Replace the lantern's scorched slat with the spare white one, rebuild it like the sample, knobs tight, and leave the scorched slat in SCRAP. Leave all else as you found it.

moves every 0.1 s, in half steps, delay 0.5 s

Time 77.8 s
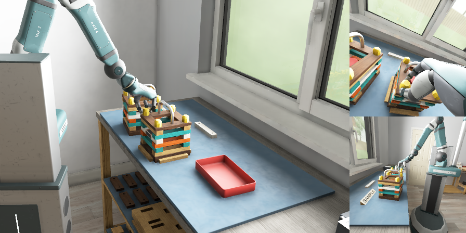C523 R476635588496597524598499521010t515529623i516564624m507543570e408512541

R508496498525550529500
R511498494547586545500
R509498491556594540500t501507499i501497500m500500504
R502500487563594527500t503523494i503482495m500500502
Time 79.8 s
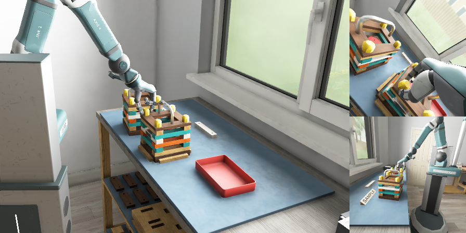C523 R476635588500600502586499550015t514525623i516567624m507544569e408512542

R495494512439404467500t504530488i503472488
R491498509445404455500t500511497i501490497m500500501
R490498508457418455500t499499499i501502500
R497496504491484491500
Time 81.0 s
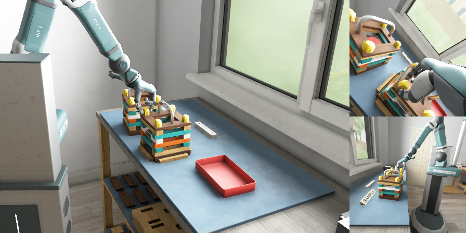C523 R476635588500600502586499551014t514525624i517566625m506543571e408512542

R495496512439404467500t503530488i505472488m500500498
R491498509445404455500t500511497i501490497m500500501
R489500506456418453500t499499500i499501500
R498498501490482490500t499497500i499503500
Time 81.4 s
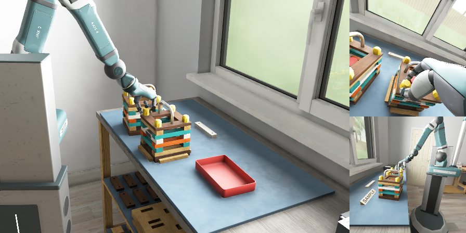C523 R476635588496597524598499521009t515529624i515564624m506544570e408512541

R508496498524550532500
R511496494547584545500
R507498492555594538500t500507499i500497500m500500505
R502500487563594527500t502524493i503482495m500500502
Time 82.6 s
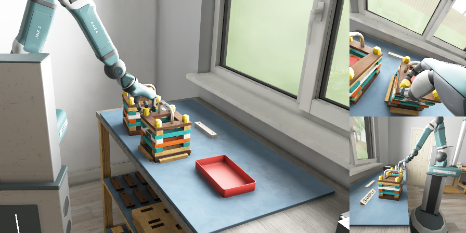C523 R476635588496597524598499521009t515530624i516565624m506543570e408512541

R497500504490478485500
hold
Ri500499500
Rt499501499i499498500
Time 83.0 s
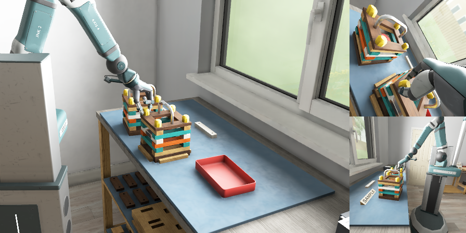C523 R475635588521597485562498579010t518529624i516565624m506543568e407512542

Ri500498500
R504498500509520513500
R510496497527556537500i500499500
R512496493544584547500
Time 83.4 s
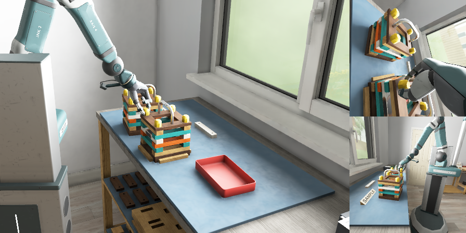C523 R475635588534592482548499588014t515526624i517567624m506544569e407512543

R509496491553594542500
R505498488559594534500t501503500m500500505
R501502486567592523500t501508499i500494499m500500502
R501502490539552508500t502513497i501488497m500500498
R501500502482478496500t502510498i501490498m500500497
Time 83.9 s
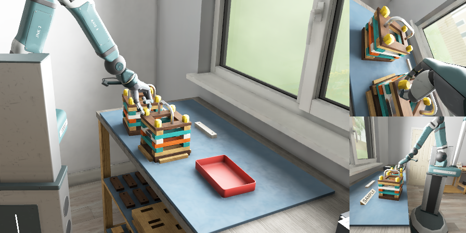C523 R476635588519597486563499577014t514526624i516566625m506544569e407512542

R501498511446426484500t501511498i501488497m500500497
R498500513437408473500m500500497
R494500510443406463500t499506499i500494499m500500499
R489502508450406450500t499500499i500501500m500500501
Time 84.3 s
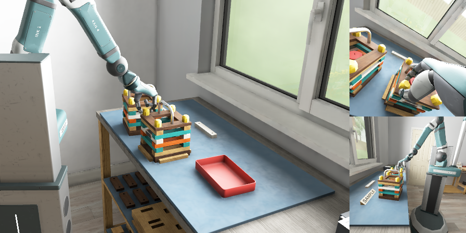C523 R476635588496596527598499518013t515527624i516566625m506543572e408512541

R491500505474448469500t499499499i500503500
R503496501511522512500
R510496497539574542500
R510498492552592545500
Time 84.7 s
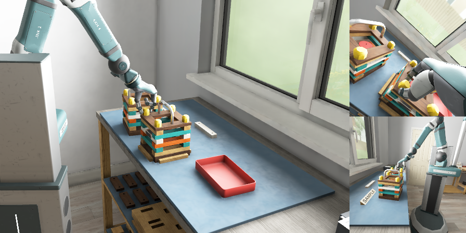C523 R476635588501600500584499554012t516527624i516565625m507543568e408512542

R505500488559594534500t500498501i500492501m500500505
R501502486567592523500t500503500i500498500
Rt501509499i501492498m500500501
R501500502484478495500t501516496i502488495m500500497
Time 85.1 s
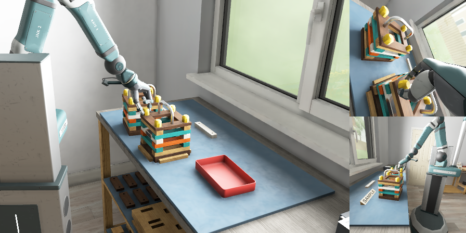C523 R476635588519597486564498577015t516526623i516567625m507543569e407512542

R500498509445426482500t501515496i502486495
R497498511437408473500t501516496i502485496m500500497
R492498511443406463500t500508498i501493498m500500499
R489500508450406450500t500499500i500501500m500500502
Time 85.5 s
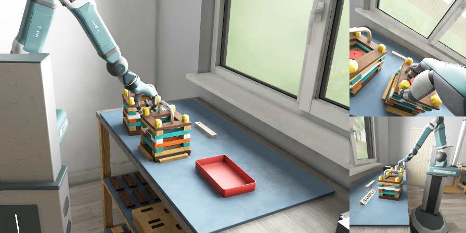C523 R476635588496596527598499518014t515525624i515565626m507543572e408512541

R493498504474448469500t499497500i500503500m500500502
R503496501510522515500
R509496495539574542500
R510498492553592542500
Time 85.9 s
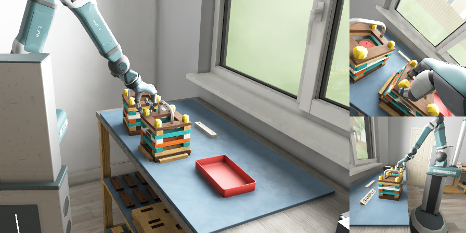C523 R476635588502600500584499554011t516528624i516564625m507543569e408512542

R505500488559594534500i499497501m499500503
R501502486568592524500t499499501
R500502491540552510500i499499500
R501500502482478496500t500506499i501495498
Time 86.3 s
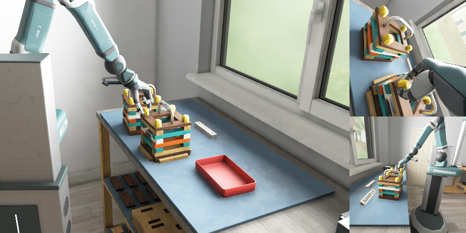C523 R476635588519597486564499577015t516525624i516567625m507543571e407512542

R500500509445426482500t501514497i502488496m500500497
R497500511437408473500t502518495i503484495
R492500511443406463500t501514496i502487496
R489502508449406453500t500507498i501495498m500500501
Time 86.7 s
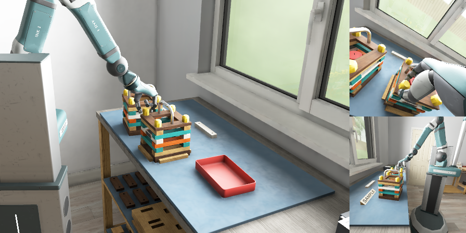C523 R476635588496596527598499518015t516524624i515566626m506543573e408512541

R491500505475448471500t499499500i500503500m500500502
R503496501511522512500t498496501i499506501
R509496495538574541500t498496501m500500502
R510498492552592545500t499497500
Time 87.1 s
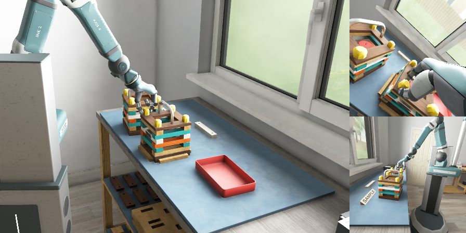C523 R476635588502600500584499554011t516527624i516564625m506543571e408512542

R505500488559594534500t500501500i500495500
R501502486567592523500
Rt500501500i500493500
R501500502484480495500t500501500i500498500
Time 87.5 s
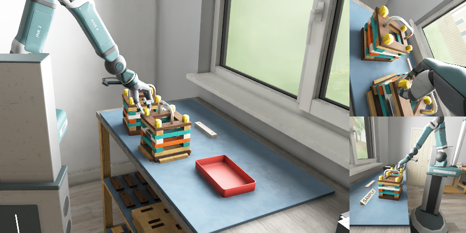C523 R476635588519597486564498577014t516526624i516567625m506543573e407512542

R500498509445426482500t501506499i501494498
R495498512437408473500t501512497i502489496m500500497
R492500511443406463500t501510498i501491497m500500498
R489502508449406453500t500504499i500497499m500500499
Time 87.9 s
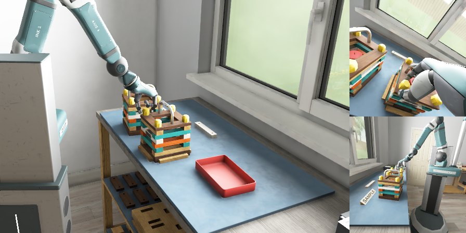C523 R476635588496596526598499518015t515524624i515567626m506543574e408512541

R491500505473448471500t499498500i500504500m500500502
R502496499511522512500t499496500i500506500
R509494495540574540500i500505500
R510496492553592542500
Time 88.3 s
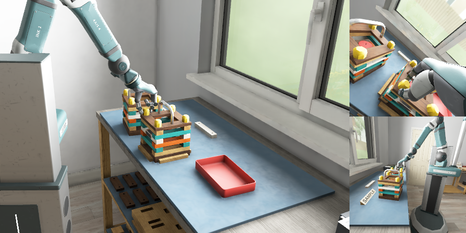C523 R476635588502600500584499554012t516527624i516564625m506543573e408512542

R506500490559594534500t499505500i500491500
R501504486568592524500t500503500i500496500
R501502490540552510500t500506499i500496499m500500499
R501500502482478496500t501512497i501492497m500500497
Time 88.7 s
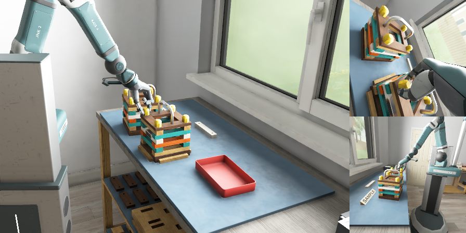C523 R476635588519597486564499577015t516525624i516567625m506543573e407512542

R501498511445426482500t502517495i502485495
R498498513437408473500t501516496i502486496m500500497
R492498511443406463500t500508498i501494498m500500499
R489500508451406452500t499499500i500501500m500500502
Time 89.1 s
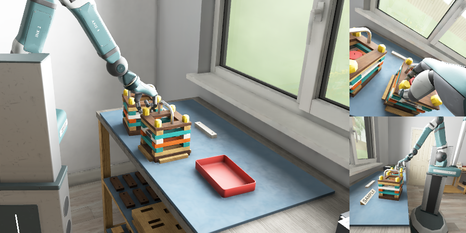C523 R476635588496596527598499518014t515526624i515566626m506543574e408512541

R489500506463428457500t499498500i500503500m500500502
R493498504483464477500t499498500
R497500504i500501500
hold
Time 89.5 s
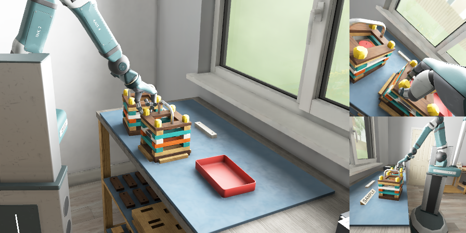C523 R476635588502600500584499554011t516528624i516564624m506543571e408512542

hold
R500500500
R502500499503506505500
R505498497518538524500
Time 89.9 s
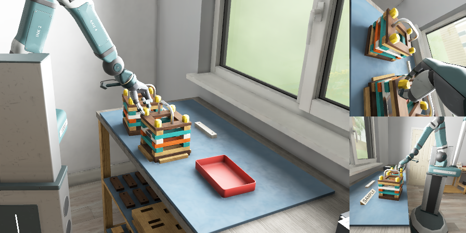C523 R475635588534592482548500588015t516526624i516567625m506543572e406512542

R511496496537572543500t500502500
R511496492550590546500t500501500
R508498489555594538500t499499501i499497501m500500502
R502500487564594529500t500501500i500500501
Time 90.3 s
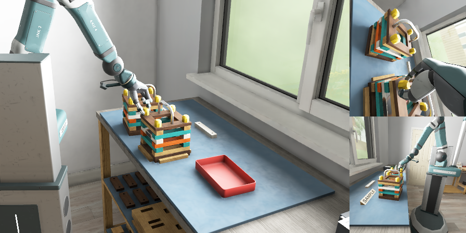C523 R475635588534592482548500588015t515525624i516567625m506543572e407512543

R501502486560580517500t500507499i500496499m500500501
R502500495513516502500t501515497i501489497m500500497
R501500506460448490500t502518495i502485495
R501498513437414477500m500500497
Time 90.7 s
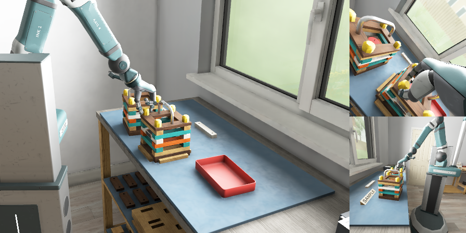C523 R476635588501600502586499551015t515525624i516567625m506543572e408512542

R495498512439404467500t501512497i502489497m500500498
R491500509446404456500t499504499i500497499m500500501
R489500508459420454500t499498500i499502500
R497498504492484490500t499497500i500504500
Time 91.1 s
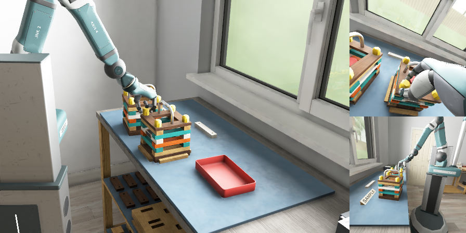C523 R476635587496597524598499521012t516528624i515565625m506543572e408512541

R506496499526552531500
R511496494547586545500i500501500
R509498491556596540500t499505500i500497501m500500503
R502502487564594529500t499502500i500499501
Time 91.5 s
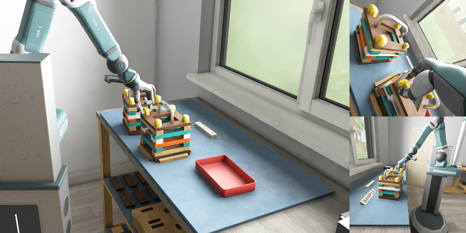C523 R476635588521597485561499579011t517528624i515565625m506543571e407512542

R501502486561580516500t500507498i501497499m500500501
R503500496513516502500t501512497i501491497m500500497
R501500506458448491500t501517496i501487496
R500498512437414477500t501515496m500500497
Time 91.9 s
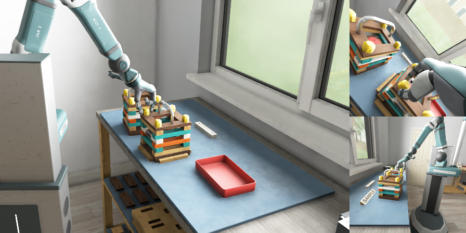C523 R476635588500600502586499551016t516525624i516568625m506543572e407512542

R495500512439404467500t500512497i501491498m500500498
R491500509445404455500t500504499i501497499m500500501
R490502508456418453500t499498500i500501500
R499500503490482490500i500501500
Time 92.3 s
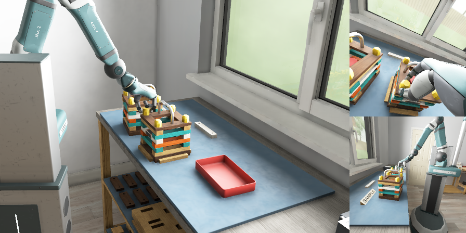C523 R476635587496597524598499521012t516528624i516566624m507543572e408512541

R506496499526552531500i500501500
R509496495547586545500
R509498491556594540500t499500500i499497501m500500502
R502502487564594529500t500503499i500500501
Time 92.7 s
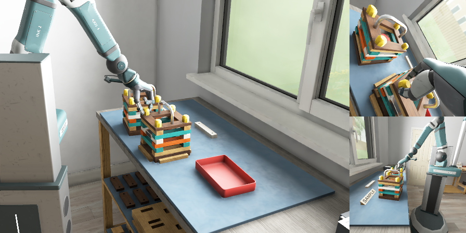C523 R476635588521597486562498578012t517528624i516566625m507543571e407512542

R501502486560580517500t501510498i501494499m499500500
R501500497513516502500t501516496i502488496m500500497
R502500508460448490500t501514497
R500498512437412477500t501514497i501488497m500500497
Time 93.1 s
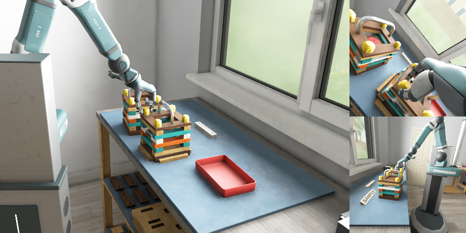C523 R476635588501600502586499551015t515525624i516567625m507543572e407512542

R495498512439404467500t500511497i501491497
R491500509446404456500t499504499i500497499m500500501
R490502508457418455500t498499500i500501500
R498500501492482490500t498498500i500502501
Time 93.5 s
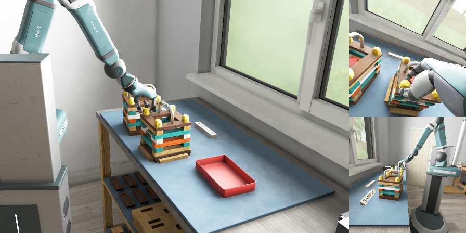C523 R476635587496597524598499521011t516528624i516565625m506543571e408512541

R508496498526552531500i500502500
R511496494547586545500
R509498491557594537500i500496500m500500503
R502502487565594526500i500493501
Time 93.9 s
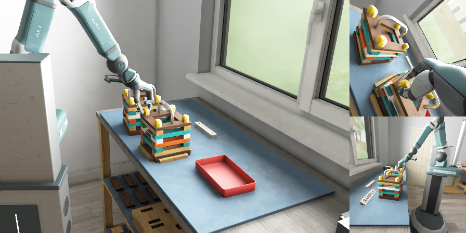C523 R476635588521597485562499579012t517528624i515566625m506543570e407512542

R499502487560580517500t500505500i500499500
R500502496511516503500t501511498i501494498m500500498
R501500506460448490500t501516496i502488495m500500497
R500498512439414476500t501515496i502486495m500500497
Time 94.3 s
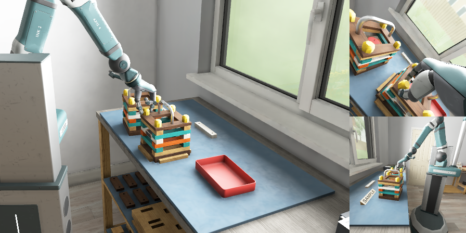C523 R476635588500600502586499551015t515525624i516567625m507543571e407512542

R497498511439404467500t500511497i501490497
R491500509445404455500t499503499i500497499m500500501
R489500508454412450500t499498500i500502501
R491500505473446467500t499496500i500504501
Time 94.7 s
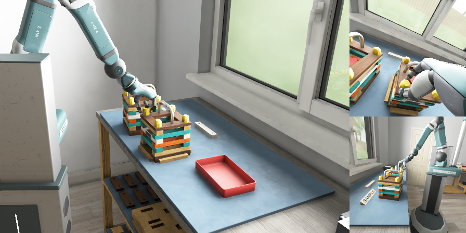C523 R476635587496597524598499521012t516528624i516566625m507543573e408512541

R495500503490480490500m500500501
R499500503499496498500i500502500
hold
Rt499500500i500501500m500500501
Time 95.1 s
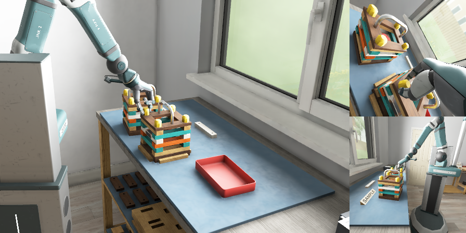C523 R476635588522596485561498579011t517528624i515565625m507543571e407512542

R500500500503506505500
R505498497519538526500
R511496494537572543500
R511496492550590546500
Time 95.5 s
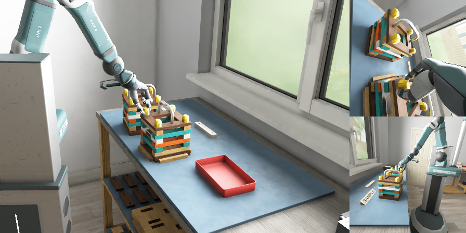C523 R476635588534592482547500588016t516524624i516568626m507543572e407512543

R509498491555594538500t499505500i499495500m499500501
R504500486563594527500t499510500
R501502486560580517500t500506500i500494500
R501500497513516502500t500501500i500498500
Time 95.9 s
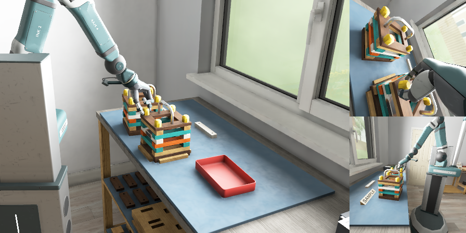C523 R476635588519597486563499577017t516524624i516569626m507543573e407512542

R502498508460448490500t502506498i501491497m500500499
R500498512437414477500t502512496i502485495m500500497
R495500512439406467500i502487496m500500498
R491500509446406456500t499504500i500497500m500500501
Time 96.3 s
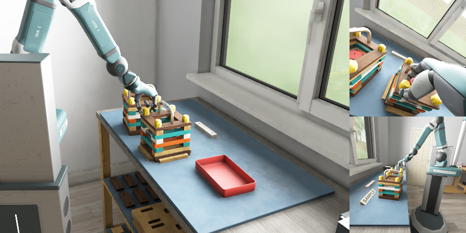C523 R476635587496597526598499519012t514527625i515566626m506543574e408512541

R489500506457420455500t498498501i500503501
R496498502492484490500t498496501i500506501
R506496499526552531500t498495500i500506500
R511498494547586545500
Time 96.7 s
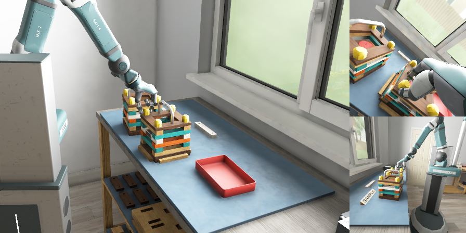C523 R476635588502600500584499553011t516527624i515564625m506543572e408512541

R508500489555594538500t500509499i500492499
R502500487565594526500t501509499i500493499
R499502487561580516500i500493499
R501500497513516502500
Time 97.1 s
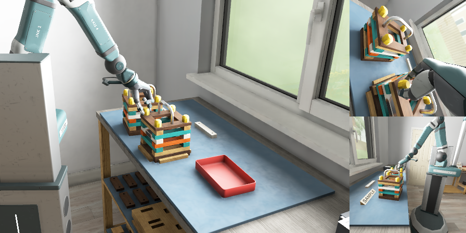C523 R476635588519597486564498577016t515525625i515568626m506543574e407512542

R502500508458448491500t502511497i502490497m500500498
R500498512437414477500t501513496i502487496m500500497
R495500512439406467500t500511497i502490497m500500498
R491500509446406456500t499503500i500497500m500500501
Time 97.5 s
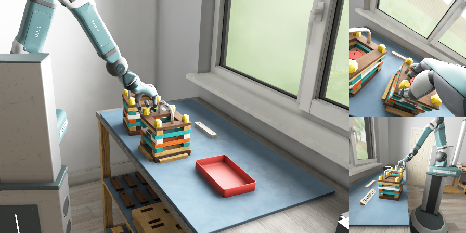C523 R476634588497596526598498519013t514527625i515566626m506543574e408512541

R488502507453414453500t499498501i499503501m500500502
R491502505473446467500t500496500i499505500
R495502503491480487500t500495500i499505500
Ri500504500
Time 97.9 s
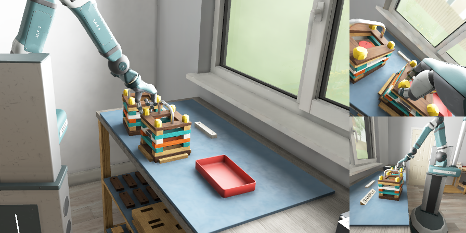C523 R476635588502600500584498554011t516528625i516564625m506543572e408512541

R500500500t500498500i500502500m500500501
R502498499503508505500
R506498499519538526500t500501500
R511496496537572543500
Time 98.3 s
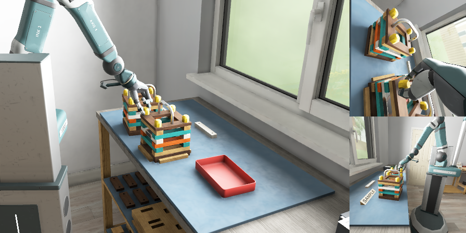C523 R476635588534592482548500588015t515525625i515568625m506543573e407512542

R511496492550590546500
R508498489555594538500t500507500i500494500
R502500487563594527500i501489500
R501502486561580516500t500507500i500494500
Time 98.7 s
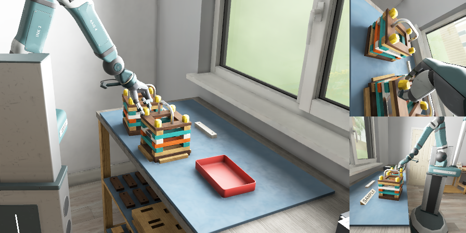C523 R475635588530594482552500585019t515523625i515570625m506543574e406512542

R500502496513516502500t500503499i500498499
R501500506458448491500t501509497i501493497m500500499
R500498512437414477500t501515495i502486495m500500497
R495500512439406467500t501513497i502488497m500500498
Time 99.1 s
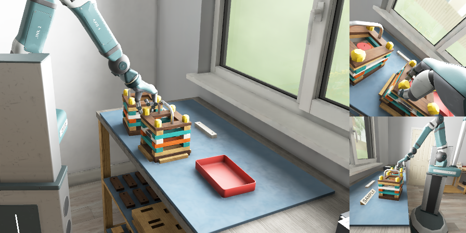C523 R476634588496599513594499535014t515526625i515568626m506543574e408512541

R491500509446404456500t500504500i500497500m500499500
R490502508457418455500t500498501i500503501m500500502
R497500504492484490500t500496500i500505500
R506498499526554531500t500495500i500506500
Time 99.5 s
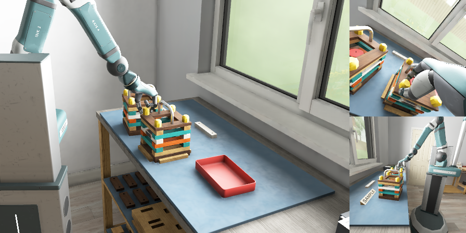C523 R476635587497599511593499537011t515528625i515565625m506543574e408512541

R510496492547586545500
R508498489557594537500t500508499i500495500
R502500487565594526500t500509499i500489500
R499502487560580517500i500492500
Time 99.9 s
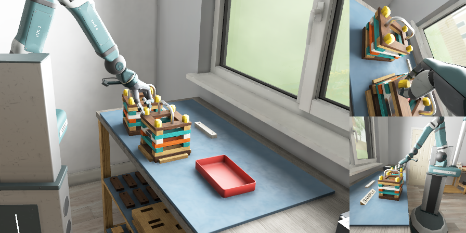C523 R476635588527595483555499584012t515527625i516566626m506543573e407512542

R503500496511516503500t500503499i500498499
R502500508460448490500t501509497i501493497m500500499
R501498513439414476500t501515495i502486495m500500497
R495498512439404467500t500514497i501488497m500500498
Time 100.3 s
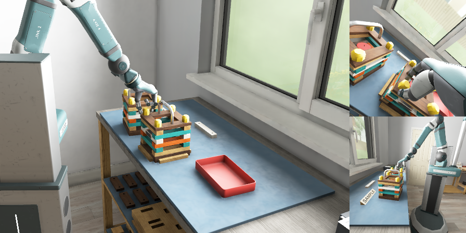C523 R476635588497599513594499535014t515527625i516568626m506543574e408512541

R491500509445404457500t499504500i501497500m500499500
R489500508453412453500t496497501i500502501m500500502
R491500505472444465500t495495500i500504500
Rt497495500i500505500
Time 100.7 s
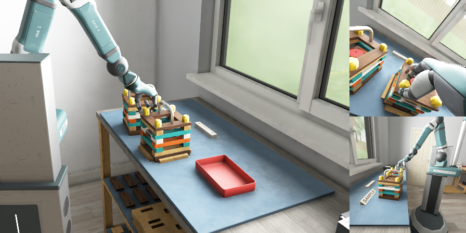C523 R476635588497599512593499537011t517528625i515565625m506543574e408512541

hold
Rt500499500
hold
Rt500501499i500500499
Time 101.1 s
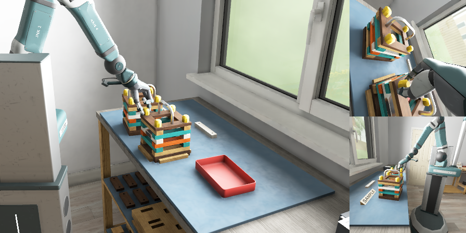C523 R476635588531594482551500586013t517527625i515566626m506543573e407512542

R504500500509520513500
R508498498528556535500
R511496494544584547500t499500500
R510496490553594542500
R507500487559594534500t499510500i500490500
